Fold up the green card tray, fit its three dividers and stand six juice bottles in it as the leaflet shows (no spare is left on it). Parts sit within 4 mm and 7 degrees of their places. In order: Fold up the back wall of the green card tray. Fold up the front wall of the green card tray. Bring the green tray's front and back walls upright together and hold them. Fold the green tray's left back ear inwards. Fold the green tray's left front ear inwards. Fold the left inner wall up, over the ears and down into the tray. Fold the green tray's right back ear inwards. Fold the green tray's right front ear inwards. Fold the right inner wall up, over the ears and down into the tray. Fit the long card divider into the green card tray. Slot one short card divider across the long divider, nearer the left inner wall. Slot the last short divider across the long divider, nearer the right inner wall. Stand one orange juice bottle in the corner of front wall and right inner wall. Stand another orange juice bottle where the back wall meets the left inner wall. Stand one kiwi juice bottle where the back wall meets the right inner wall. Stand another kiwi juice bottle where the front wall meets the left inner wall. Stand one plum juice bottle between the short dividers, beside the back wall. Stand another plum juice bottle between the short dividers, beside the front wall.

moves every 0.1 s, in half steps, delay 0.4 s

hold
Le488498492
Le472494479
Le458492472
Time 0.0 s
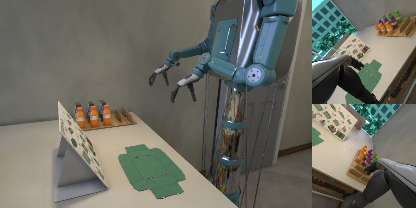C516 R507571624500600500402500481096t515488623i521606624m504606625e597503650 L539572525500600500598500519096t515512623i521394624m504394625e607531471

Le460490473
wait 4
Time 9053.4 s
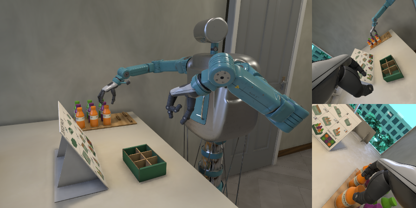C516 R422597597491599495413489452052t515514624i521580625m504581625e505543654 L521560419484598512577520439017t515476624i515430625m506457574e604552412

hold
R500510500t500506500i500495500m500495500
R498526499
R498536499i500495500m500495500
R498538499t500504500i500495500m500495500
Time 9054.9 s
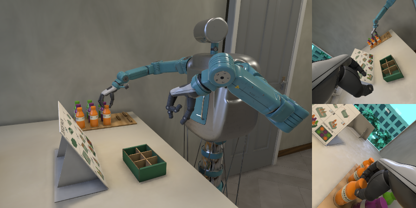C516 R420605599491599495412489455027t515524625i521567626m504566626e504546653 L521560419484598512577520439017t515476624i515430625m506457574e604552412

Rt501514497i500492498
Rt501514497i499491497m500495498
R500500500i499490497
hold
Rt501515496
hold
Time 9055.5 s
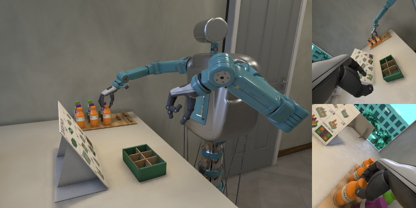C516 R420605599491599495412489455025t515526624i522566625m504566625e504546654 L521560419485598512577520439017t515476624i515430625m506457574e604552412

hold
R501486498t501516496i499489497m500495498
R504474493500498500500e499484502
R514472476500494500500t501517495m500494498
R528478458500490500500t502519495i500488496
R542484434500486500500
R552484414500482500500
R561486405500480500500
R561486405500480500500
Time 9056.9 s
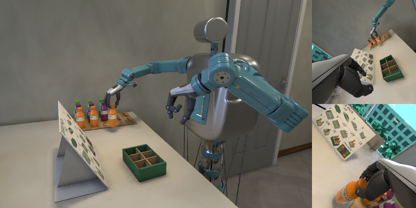C516 R437597573492599494422490438024t515526624i522565625m504565625e502545651 L521560419485598512577520439017t515476624i515430625m506457574e604552412

R561486405501480498500e463508445
R561484405498480499500e463508439
R564486404498478499500
R561486405500480500500
R561486405500480500500
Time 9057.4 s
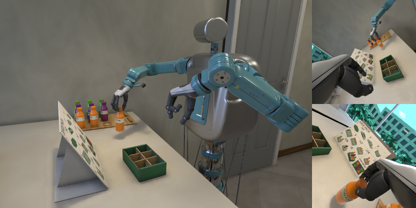C516 R453594548493599492435489425024t515526624i522565625m504565625e494547642 L521560419485598512577520439017t515476624i515430625m506457574e604552412

R561484405500480500500
R561484405500478500500e475498411
R561486405500478500500e480496410
R561488405498478499500e486498408
R560492407498480499500e493502407
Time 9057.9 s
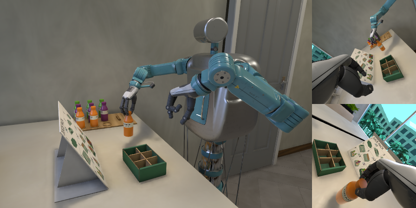C516 R469590523495599491450490414024t515526624i522565625m504565625e485550624 L521560419485598512577520439017t515476624i515430625m506457574e604552412

R557492412497482501500e498500410
R546494431499486502500
R532496454500490500500
R516496477
hold
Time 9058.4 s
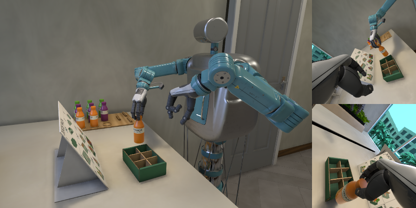C516 R485588498497599490467490406024t515526624i522565625m504565625e480550600 L521560419485598512577520439017t515476624i515430625m506457574e604552412

hold
hold
hold
R497510501501500498500
R495520502504500497500
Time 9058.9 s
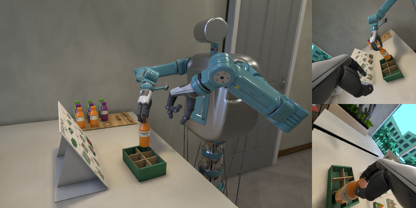C516 R490587490497599490472490404024t515526624i522565625m504565625e480550588 L521560419485598512577520439017t515476624i515430625m506457574e604552412

R495528502
R497530501
R500536500
R500542500
R500550500
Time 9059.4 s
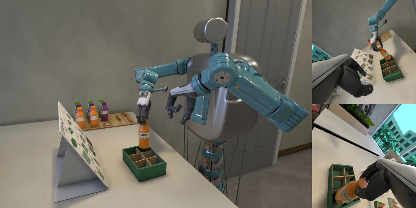C516 R490589490498600491472491404024t515526624i522565625m504565625e481551588 L521560419484598512577520439017t515476624i515430625m506457574e604552412

R500550500
R502542501
R502528501
R500514500
hold
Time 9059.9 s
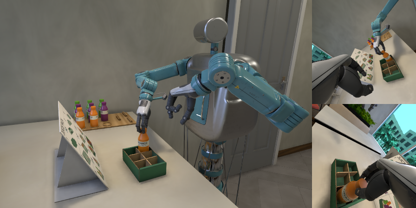C516 R489601490499600492472492404024t515526624i522565625m504565625e482557589 L521560419485598512577520439017t515476624i515430625m506457574e604552412

hold
R499504502t502514497i499491498m501495499
Rt501505499i500497499m500498499
Rt500499500i500501500m500501500
Rt500499500i500501500m500502500
R500502500t500498500i500502500m500502500
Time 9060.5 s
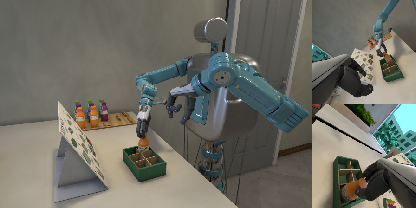C516 R490606490499600492472491404024t515526624i522565625m504565625e483560589 L521560419484598512577520439017t515476624i515430625m506457574e604552412

R500502500t500498500i500502500m500503500
Rt500495500i500506500m500506500
Rt500490500i500512500m500511500
Rm500511500
Ri499507500
hold
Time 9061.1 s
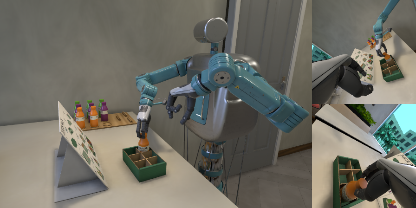C516 R490607490499600492472492404030t516523624i522568625m504568625e483561589 L521560419485598512577520439017t515476624i515430625m506457574e604552412

hold
Ri500501500
hold
R500496500
R500480500
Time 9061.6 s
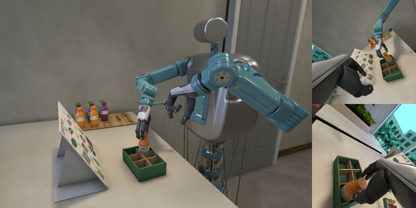C516 R490607490499600492472492404052t515513624i521580625m504580625e483561589 L521560419484598512577520439017t515476624i515430625m506457574e604552412

R499466502e492474503
R490464511500502500500
R480472521500504500500
R463484542499508502500
R447492561497514501500
R436496573497516501500
R428498580499518502500
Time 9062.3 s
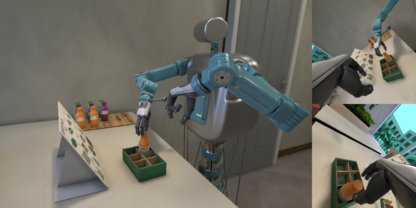C516 R489601491498600492472492404052t515513624i521580625m504580625e482557590 L521560419484598512577520439017t515476624i515430625m506457574e604552412

R427500582499518502500
R427500582497518501500e512486580
R427500584497518501500e513482576
R427498584498518504500
R427498582499518502500
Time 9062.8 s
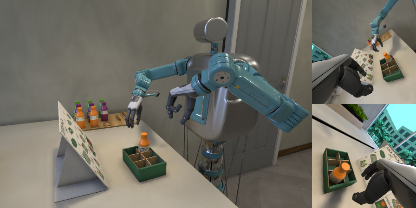C516 R477599504496599490462490408052t515513624i521580625m504580625e482555607 L521560419484598512577520439017t515476624i515430625m506457574e604552412

R427498582499518502500
R427498584498518504500
R427498584498518504500
R427498582499518502500
R427498582499518502500e518484536
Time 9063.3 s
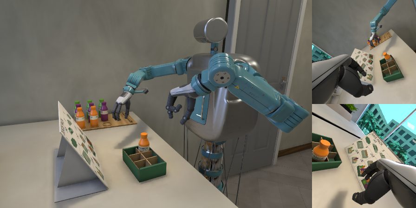C516 R456598529493599489447487417052t515513624i521580625m504580625e486552626 L521560419484598512577520439017t515476624i515430625m506457574e604552412

R427498584496518503500e516484530
R427498584496518503500
R427500584499518502500
R427500582499518502500
R427498582498518504500
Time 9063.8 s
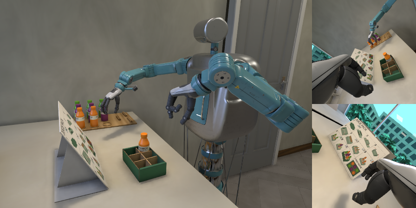C516 R437598550489599489434485426052t515513624i521580625m504580625e491549638 L521560419484598512577520439017t515476624i515430625m506457574e604552412

R427498582498518504500
R428498580498518504500
R433498576499518502500
R447498561499514502500
R464498540499510502500
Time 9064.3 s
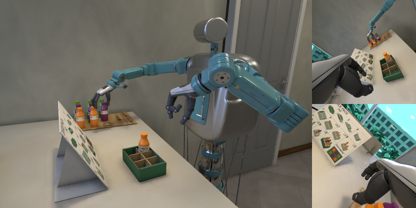C516 R419597570486598488424482437052t515513624i521580625m504580625e494547643 L521560419484598512577520439017t515476624i515430625m506457574e604552412

R481500520
hold
hold
hold
R499516502t500505500i500495500m500495500e498496499
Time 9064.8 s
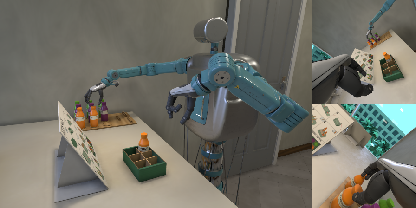C516 R402597590483598489416480450052t515513624i521580625m504580625e493548641 L521560419485598512577520439017t515476624i515430625m506457574e604552412

R499532502e497502496
R499538502t500505500i500495500m500495500e498510495
R499538502t500504500i500495500m500495500e499516493
R500522500t500504500i500495500m500495500
Rt499504500i500495500m500495500
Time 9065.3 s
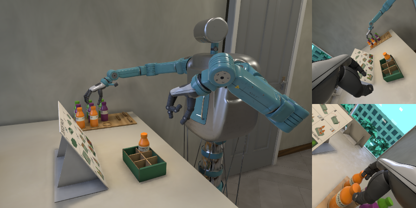C516 R401598590482598489416479450051t515514624i521580625m504580625e493548641 L521560419484598512577520439017t515476624i515430625m506457574e604552412

Rt499504500i500495500m500495500
R500500500t500504500i500495500m500495500
Rt500505500i500495500m500495500
Rt500505500i500497500m500495500
Rt500501500i500501500m500495500
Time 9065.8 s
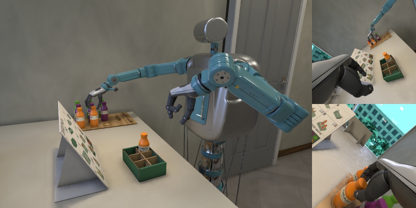C516 R401605591482598489416479450036t516521625i521571625m504571625e493550640 L521560419484598512577520439017t515476624i515430625m506457574e604552412

Rt501507498i500495498m500499499
Rt501514496i500490497m500497498
hold
hold
Rm501496499
Rt501513497i499490498
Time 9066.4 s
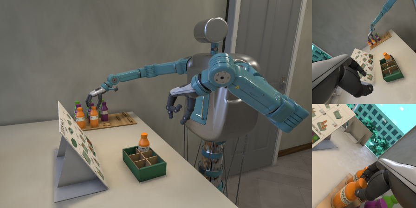C516 R401605591482598489416479450026t515525624i521566625m504566625e493550640 L521560419485598512577520439017t515476624i515430625m506457574e604552412

hold
Rt501514497
Ri499490497m500495498
Rt501515496
hold
R500492500t502516496i499489497
R501478498
R509472487499498502500t502517495m500495498
R520478470500494500500t502518495i499488496
R534484450500490500500
R549484429500486500500
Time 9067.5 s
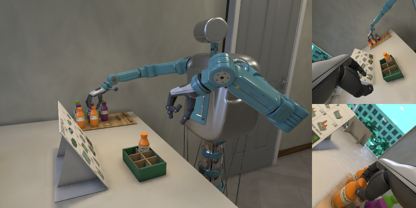C516 R401604591483598489416480450025t515526624i521566625m504565625e493550640 L521560419485598512577520439017t515476624i515430625m506457574e604552412

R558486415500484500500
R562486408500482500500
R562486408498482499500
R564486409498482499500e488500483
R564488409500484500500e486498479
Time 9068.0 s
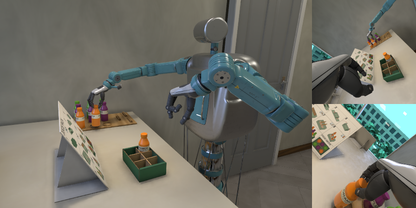C516 R409599578483598488420479443025t515526624i521566625m504565625e494548641 L521560419485598512577520439017t515476624i515430625m506457574e604552412

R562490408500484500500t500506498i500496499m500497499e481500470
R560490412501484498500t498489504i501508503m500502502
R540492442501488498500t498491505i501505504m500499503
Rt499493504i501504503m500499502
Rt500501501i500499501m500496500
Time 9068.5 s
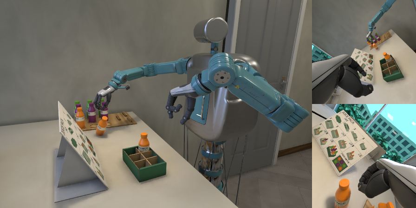C516 R426596554484598486430479432001t517542620i520555622m504561623e491548638 L521560419485598512577520439017t515476624i515430625m506457574e604552412

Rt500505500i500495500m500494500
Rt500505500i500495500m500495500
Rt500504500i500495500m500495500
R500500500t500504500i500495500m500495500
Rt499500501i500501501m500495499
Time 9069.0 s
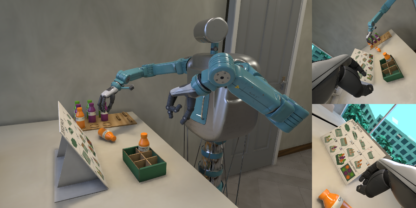C516 R432594544486598485434480427009t515535624i521559625m504559625e489549633 L521560419485598512577520439017t515476624i515430625m506457574e604552412

Rt499486503i500517504m501489490
Rt499468503i498537502m502486471
Rt501461500i496540499m502492457
Rt501463497i496535495m501500463
Rt501474495i496521495
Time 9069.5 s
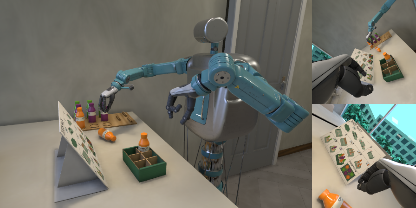C516 R432594544486598485434480427000t515540625i521554626m504551625e489549633 L521560419485598512577520439017t515476624i515430625m506457574e604552412

hold
Rm500502497
Rt499502500i499499500m500502497
R504512496503500499500t499511501i499493502
R512528490504502496500t500516501i500489501
